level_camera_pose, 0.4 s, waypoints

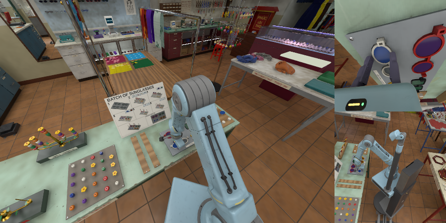R 52 690 377, -1 100 0, -49 -1 87, 40. Base. Head 15 46. Camera 713, 0 72 70, 100 0 0
R513673344499600500451499587040 B500500500 E500500

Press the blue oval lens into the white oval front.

R515672340500600500451500587040 E499500
